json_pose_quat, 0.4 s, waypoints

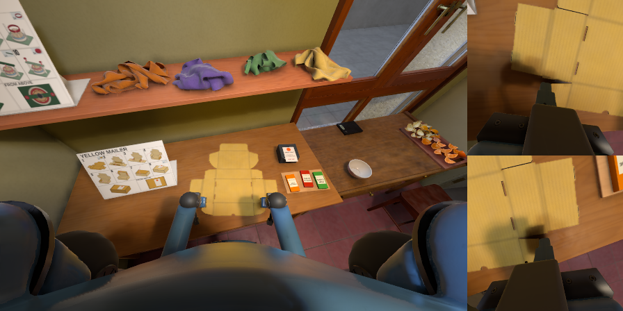R 362 -183 55, 26 -1 -97, -1 -100 1, 0. L 365 185 55, 26 0 -97, -1 -100 -1, 0. Base. Head 0 56. Camera 100 0 913, 56 0 -83, 0 -100 0
{"right": {"position": [0.362, -0.183, 0.055], "rotation": [0.006, 0.992, -0.003, 0.129], "gripper": 0.000}, "left": {"position": [0.365, 0.185, 0.055], "rotation": [0.003, -0.991, 0.004, -0.132], "gripper": 0.000}, "base": [0.000, 0.000, 0.000], "head": [-0.001, 0.977]}

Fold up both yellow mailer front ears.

{"right": {"position": [0.362, -0.195, 0.027], "rotation": [0.002, 0.992, -0.003, 0.128]}, "left": {"position": [0.365, 0.197, 0.027], "rotation": [-0.001, -0.991, 0.004, -0.131]}, "head": [0.002, 0.977]}
